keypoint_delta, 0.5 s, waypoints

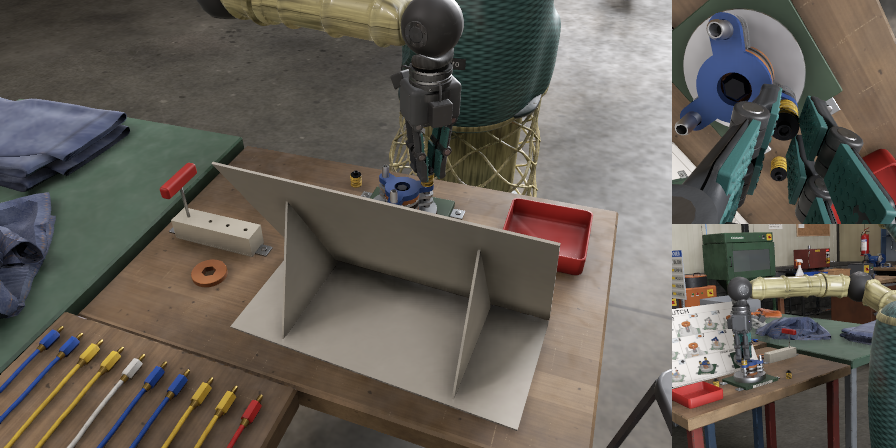R 115 542 829, 0 100 0, 96 0 27, 17. Camera 658, -4 62 78, 100 7 0

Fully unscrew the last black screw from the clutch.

R501500500484500496512500505
